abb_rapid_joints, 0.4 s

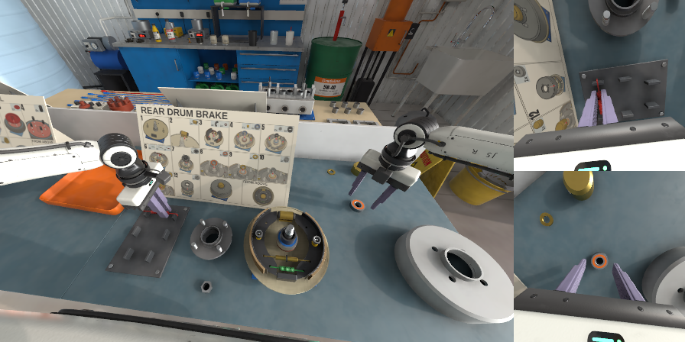R joints 92 50 -107 86 -88 75 -104, 512 -310 56, 0 0 -100, -64 -77 0, 64. L joints 91 69 -109 112 83 -73 -45, 400 338 39, 0 0 -100, -100 0 0, 11. Torso joints 369. Base. Head 6 47. Camera 149 9 538, 68 7 -73, 11 -99 0
T_ROB_R: MoveAbsJ [91.5,49.5,-106.6,86.0,-87.9,74.7,-104.1], vmax, fine, tool0;
T_ROB_R: g_MoveTo 64.4;
T_ROB_L: MoveAbsJ [90.7,68.6,-109.1,111.9,83.0,-72.8,-45.4], vmax, fine, tool0;
T_ROB_L: g_MoveTo 10.7;
Set_torso [369.0];
Set_base [0.0,0.0,0.0];
Set_head [6.2,47.0];

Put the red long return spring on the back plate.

T_ROB_L: MoveAbsJ [91.7,69.2,-108.2,112.8,83.9,-74.5,-45.4], vmax, fine, tool0;
T_ROB_L: g_MoveTo 0.0;
Set_base [-0.2,0.0,0.0];
